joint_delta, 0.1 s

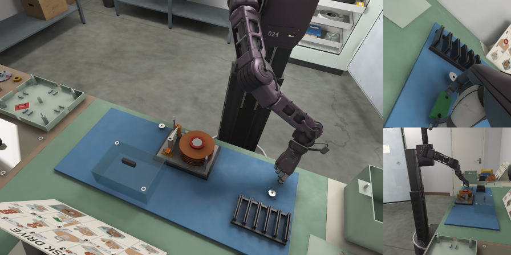R joints 65 -8 -118 64 39 -80 127, 492 77 36, 4 -3 -100, 86 -51 5, 27, tips 13 11 105, 12 62 105, 5 38 53, -8 34 48, -18 35 43. Torso joints 828. Base. Camera 995 -226 799, -67 -6 -74, -14 99 5

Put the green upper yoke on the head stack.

R554541511575558496446485t501512499i502488498m500500500r500501499l500501500 B500500500
